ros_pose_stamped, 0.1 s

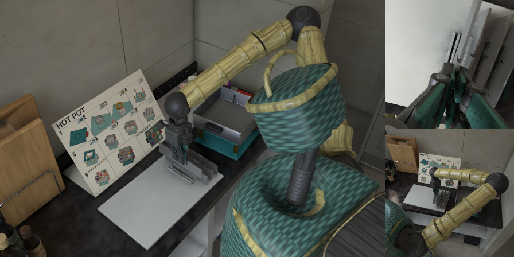R 555 -60 112, -1 0 -100, 16 -99 0, 3. Base. Camera -230 523 1121, 58 -47 -67, -64 -77 -1
pose: {position: {x: 0.5550, y: -0.0596, z: 0.1116}, orientation: {x: -0.997, y: -0.078, z: 0.003, w: 0.001}}
gripper: {position: 0.0026}
base: {forward: 0.0000, left: 0.0000, turn_left: 0.000}

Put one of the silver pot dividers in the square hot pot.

pose: {position: {x: 0.5579, y: -0.0738, z: 0.1614}, orientation: {x: -0.999, y: -0.039, z: 0.003, w: 0.001}}
gripper: {position: 0.0000}
